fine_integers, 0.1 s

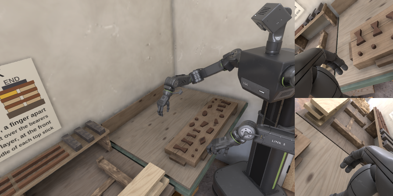R 583 -217 192, 2 1 -100, 88 47 2, 50, tips 12 9 105, 20 71 105, 5 71 105, -8 33 56, -18 33 50. L 459 175 156, 4 -3 -100, -82 57 -5, 50, tips 13 -8 104, 20 -70 105, 6 -71 106, -8 -34 55, -18 -33 50. Base. Camera 884 708 837, -18 -86 -47, -96 27 -11
58293,-21676,19173,16152,26859,315,4953,1235,856,10485,1972,7064,10512,522,7073,10509,-842,3344,5570,-1823,3332,4976,45859,17479,15557,-14399,27721,-716,4954,1275,-820,10428,2027,-7005,10514,562,-7063,10550,-822,-3413,5534,-1804,-3284,4971,0,0,0

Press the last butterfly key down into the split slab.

57727,-27579,19099,16527,26689,9,4936,1214,830,10484,1998,7057,10489,517,7073,10502,-845,3337,5565,-1784,3334,4958,45854,17452,15522,-14401,27720,-708,4961,1207,-881,10454,2027,-6974,10510,559,-7010,10547,-825,-3426,5538,-1787,-3283,4974,-6,-10,-5
